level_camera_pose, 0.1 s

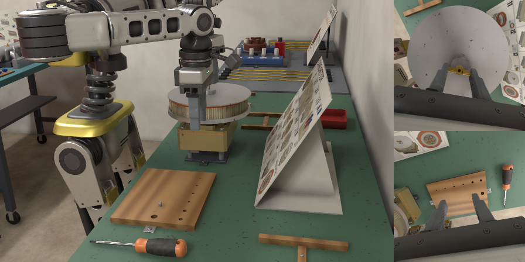R -8 317 895, 0 100 0, -23 0 -97, 50. L 20 303 1206, 10 99 10, 72 0 -70, 41. Base. Camera 529, -1 36 93, 100 4 0
R498579474500600500477500403050 L505576552510599510572500430041 B500500500

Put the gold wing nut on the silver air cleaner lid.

L505576552510599510572500430035
